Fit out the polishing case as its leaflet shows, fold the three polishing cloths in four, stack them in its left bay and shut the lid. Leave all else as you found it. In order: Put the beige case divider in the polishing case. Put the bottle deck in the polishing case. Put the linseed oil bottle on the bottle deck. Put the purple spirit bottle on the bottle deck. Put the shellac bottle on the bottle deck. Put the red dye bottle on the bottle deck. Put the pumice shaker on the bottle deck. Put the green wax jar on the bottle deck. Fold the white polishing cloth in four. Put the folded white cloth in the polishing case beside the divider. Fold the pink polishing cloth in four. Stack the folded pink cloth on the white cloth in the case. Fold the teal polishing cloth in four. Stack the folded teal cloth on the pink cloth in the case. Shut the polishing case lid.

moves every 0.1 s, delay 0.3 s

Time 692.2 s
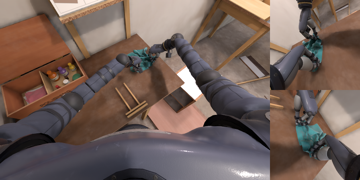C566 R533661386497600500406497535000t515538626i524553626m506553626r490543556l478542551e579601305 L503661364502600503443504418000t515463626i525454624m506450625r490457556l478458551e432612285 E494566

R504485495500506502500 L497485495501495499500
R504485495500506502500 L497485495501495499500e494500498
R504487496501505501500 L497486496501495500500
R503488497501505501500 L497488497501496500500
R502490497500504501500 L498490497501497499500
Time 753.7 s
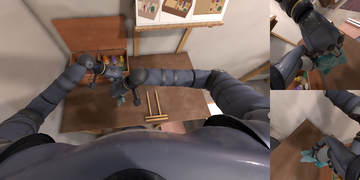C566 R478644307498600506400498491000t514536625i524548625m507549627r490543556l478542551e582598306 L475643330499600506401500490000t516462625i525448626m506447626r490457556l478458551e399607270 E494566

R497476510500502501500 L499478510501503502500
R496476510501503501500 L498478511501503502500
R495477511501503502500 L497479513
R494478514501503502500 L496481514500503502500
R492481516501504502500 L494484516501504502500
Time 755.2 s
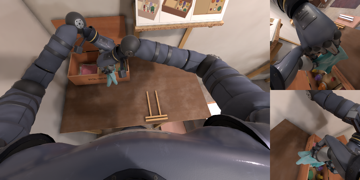C566 R463620333489599511401488507000t514536625i524548625m507549627r490543556l478542551e570589316 L464622356490599511401490506000t516462625i525448626m506447626r490457556l478458551e404592292 E494566

R486497521501503502500 L489498520501503502500
R488498518501502502500 L490498518501503502500
R489498515501502502500 L491499515501502502500
R492499512501502502500 L494499511501502502500
R494499508 L496499508
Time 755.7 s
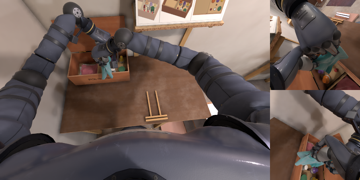C566 R456619345486598513402484512000t514536625i524548625m507549627r490543556l478542551e563588318 L458621367487598513402485512000t516462625i525448626m506447626r490457556l478458551e408586298 E494566

R498499504501501501500 L498499504
hold
hold
hold
L500500500
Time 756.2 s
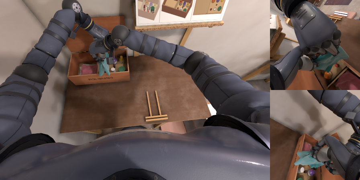C566 R453619349484598514403482514000t514536625i524548625m507549627r490543556l478542551e560588318 L455621371486598514402484514000t516462625i525448626m506447626r490457556l478458551e409584301 E494566

hold
L500500500
hold
hold
hold
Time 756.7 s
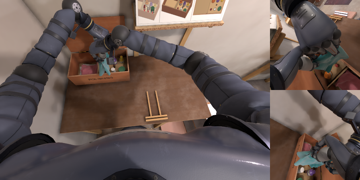C566 R453619349484598514403482514000t514536625i524548625m507549627r490543556l478542551e560588318 L455621371486598514402484513000t516462625i525448626m506447626r490457556l478458551e409584301 E494566

hold
hold
hold
hold
Le503504499
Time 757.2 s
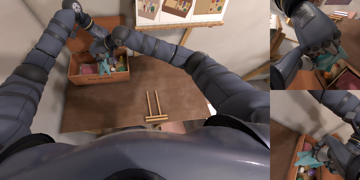C566 R453619349484598514403482514000t514536625i524548625m507549627r490543556l478542551e560588318 L455621371486598514402484514000t516462625i525448626m506447626r490457556l478458551e409584301 E494566

Le509510499
Re501497502 Le515515498
Le517516498
Le518514498
Le519513499
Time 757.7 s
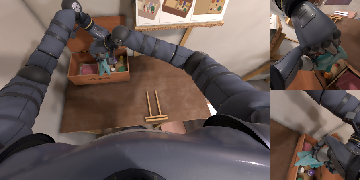C566 R453618349484598514403482514000t514536625i524548625m507549627r490543556l478542551e560587319 L455621371486598514402484514000t516462625i525448626m506447626r490457556l478458551e413588300 E494566

Le516510499
hold
hold
hold
hold
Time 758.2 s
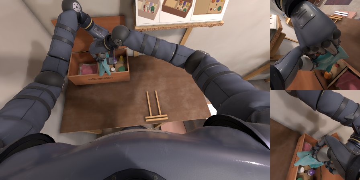C566 R453618349484598514403482514000t514536625i524548625m507549627r490543556l478542551e560587319 L455621371486598514402484514000t516462625i525448626m506447626r490457556l478458551e421593300 E494566

Re497507496
Re491520488
Re486528482
Re483529480
R499500500e481528479
Re478526477
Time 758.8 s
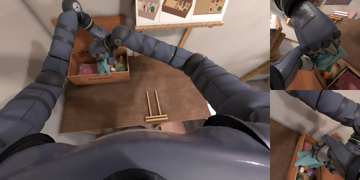C566 R453619349484598514403482514000t514536625i524548625m507549627r490543556l478542551e557594314 L455621371486598514402484513000t516462625i525448626m506447626r490457556l478458551e420593300 E494566

Re476523476
Re475520475
Re479514481
hold
hold
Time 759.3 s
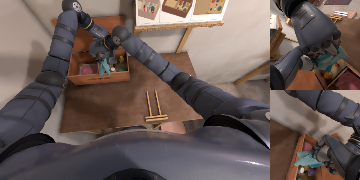C566 R453619349483598514403481514000t514536625i524548625m507549627r490543556l478542551e546607302 L455621371486598514402484513000t516462625i525448626m506447626r490457556l478458551e421593300 E494566

R501500500
hold
hold
hold
hold
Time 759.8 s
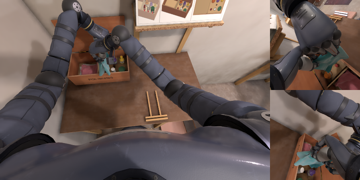C566 R453619349484598514403482514000t514536625i524548625m507549627r490543556l478542551e543609300 L455621371486598514402484513000t516462625i525448626m506447626r490457556l478458551e421593300 E494566

hold
hold
hold
hold
B505500506
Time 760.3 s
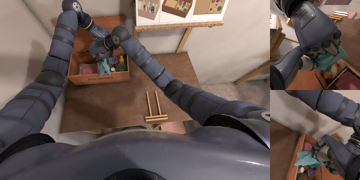C566 R453619349484598514403482514000t514536625i524548625m507549627r490543556l478542551e543609300 L455621371486598514402484513000t516462625i525448626m506447626r490457556l478458551e421593300 E494566

B513500515
B515500518
hold
hold
B501500501
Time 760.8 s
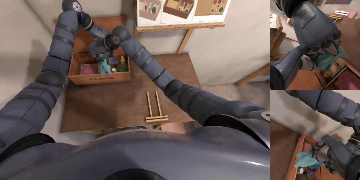C565 R453618349483598515403481514000t514536625i524548625m507549627r490543556l478542551e542609302 L455620372485598515402483513000t516462625i525448626m506447626r490457556l478458551e419593301 E494566

B502500502
B503500504
B504500505
B506500507
B506500507
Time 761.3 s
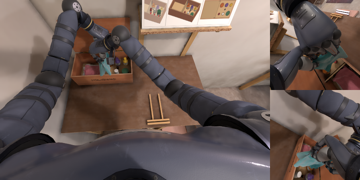C565 R453618349484598515403481514000t514536625i524548625m507549627r490543556l478542551e542609301 L455620372485598515402483513000t516462625i525448626m506447626r490457556l478458551e420593301 E494566

B507500508
B507500509
B508500510
B509500510
B510500511
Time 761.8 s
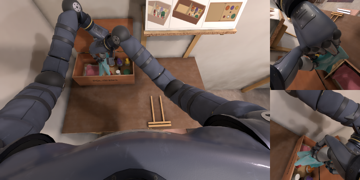C566 R453619349484598514403482514000t514536625i524548625m507549627r490543556l478542551e543609301 L455621371486598514402484513000t516462625i525448626m506447626r490457556l478458551e420593300 E494566

B510500512
B510500512
B510500512
B510500513
B511500513
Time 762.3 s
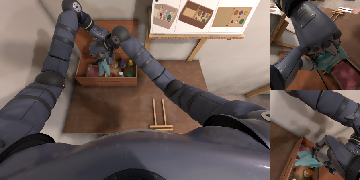C566 R453619349484598514403482514000t514536625i524548625m507549627r490543556l478542551e543609300 L455621371486598514402484513000t516462625i525448626m506447626r490457556l478458551e420593300 E494566

B511500513
B511500513
B511500513
B511500512
B510500512
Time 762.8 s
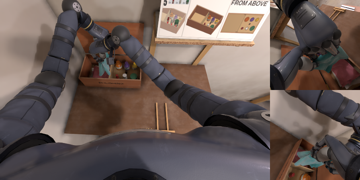C566 R453619349484598514403482514000t514536625i524548625m507549627r490543556l478542551e543609300 L455621371486598514402484513000t516462625i525448626m506447626r490457556l478458551e420593300 E494566

B510500512
B510500512
B509500511
B508500510
B508500509
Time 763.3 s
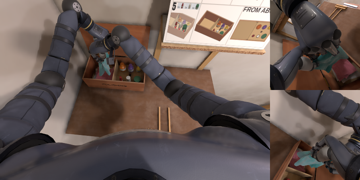C566 R453619349484598514403482514000t514536625i524548625m507549627r490543556l478542551e543609301 L455621371486598514402484513000t516462625i525448626m506447626r490457556l478458551e420593300 E494566

B507500508
B507500507
B506500506
B505500506
B504500505
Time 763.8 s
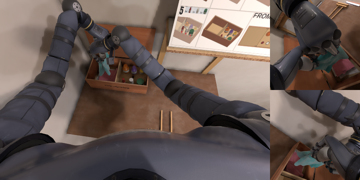C566 R453619349484598514403482514000t514536625i524548625m507549627r490543556l478542551e543609300 L455621371486598514402484513000t516462625i525448626m506447626r490457556l478458551e420593300 E494566

B503500504
hold
hold
hold
hold
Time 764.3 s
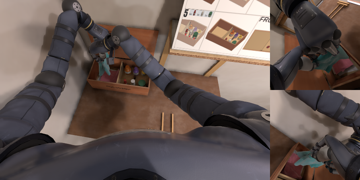C566 R453619349484598514403482514000t514536625i524548625m507549627r490543556l478542551e543609300 L455621371486598514402484513000t516462625i525448626m506447626r490457556l478458551e421593300 E494566

hold
hold
hold
hold
hold
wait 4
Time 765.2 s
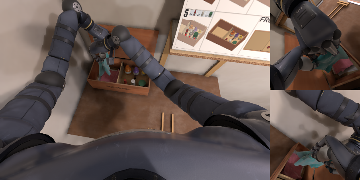C566 R453619349484598514403482514000t514536625i524548625m507549627r490543556l478542551e543609300 L455621371486598514402484513000t516462625i525448626m506447626r490457556l478458551e421593300 E494566

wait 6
R500502500 L500502500
R500508500e500508500 L500508500e500508500
R500516500e500517500 L500516500e500517500
R500523500e500522500 L500523500e500522500
R500526500e501523498 L500526500e500523499
R500525500e501522498 L500525500e500522499
R500521500e500521500 L500521499e500521500
R500519499e500521500 L500519499e500521500
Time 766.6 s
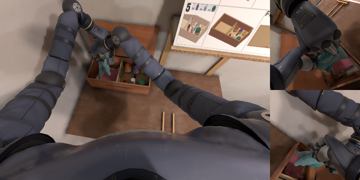C566 R453620349484598514403482514000t514536625i524548625m507549627r490543556l478542551e543610299 L455622371486598514402484513000t516462625i525448626m506447626r490457556l478458551e421595299 E494566

R500519499e500521500 L500520500e500521500
R500519500e500520501 L500519500e500520501
R500515500e499519502 L501514500e500519502
R501507500 L500507500
L500501500
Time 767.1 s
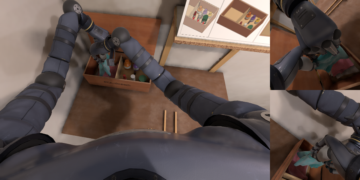C566 R453620349484598514403482514000t514536625i524548625m507549627r490543556l478542551e543610299 L455622371486598514402484513000t516462625i525448626m506447626r490457556l478458551e421595299 E494566

hold
R500501499
hold
hold
hold
